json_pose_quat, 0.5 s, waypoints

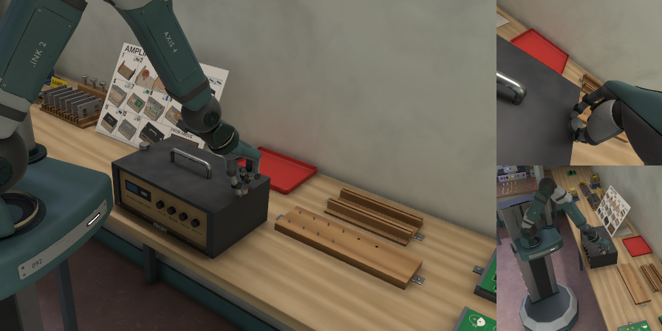R 297 424 141, 0 0 -100, 52 86 0, 2, tips 2 35 124, 24 60 126, 6 44 70. Base. Camera 663 -471 722, -32 82 -48, 92 39 5
{"arm": {"position": [0.297, 0.424, 0.141], "rotation": [0.000, -0.267, -0.964, 0.001], "gripper": 0.002, "thumb": [0.002, 0.035, 0.124], "index": [0.024, 0.060, 0.126], "middle": [0.006, 0.044, 0.070]}, "base": [0.000, 0.000, 0.000]}

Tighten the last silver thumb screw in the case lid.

{"arm": {"position": [0.298, 0.423, 0.141], "rotation": [0.000, -0.269, -0.963, 0.002], "gripper": 0.000, "thumb": [0.018, 0.039, 0.121], "index": [0.016, 0.056, 0.123]}}
